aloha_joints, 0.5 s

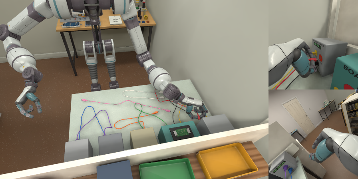R joints -5 60 -7 123 -14 -38 147, 608 -395 161, 74 51 -44, 57 -82 1, 12, tips 22 35 153, 23 80 155, 8 55 93. L joints 29 18 6 87 -38 -58 96, 778 579 78, 64 25 -73, -6 -93 -37, 0, tips 23 -43 132, 28 -69 136, 9 -56 78. Torso joints 536. Base. Camera 1180 28 943, -63 17 -76, 21 98 4
[0.503, 0.315, 0.098, 1.514, -0.665, -1.015, 1.679, 0.00, 0.023, -0.043, 0.132, 0.028, -0.069, 0.136, 0.009, -0.056, 0.078, -0.093, 1.041, -0.118, 2.145, -0.244, -0.670, 2.558, 0.10, 0.022, 0.035, 0.153, 0.023, 0.080, 0.155, 0.008, 0.055, 0.093, 0.536, 0.000, 0.000, 0.000]

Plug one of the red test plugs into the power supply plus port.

[0.522, 0.254, 0.116, 1.461, -0.850, -0.992, 1.916, 0.00, 0.026, -0.052, 0.128, 0.030, -0.059, 0.130, 0.009, -0.056, 0.078, -0.093, 1.040, -0.119, 2.145, -0.245, -0.670, 2.558, 0.10, 0.022, 0.035, 0.154, 0.023, 0.081, 0.155, 0.008, 0.055, 0.093, 0.536, 0.000, 0.000, 0.000]
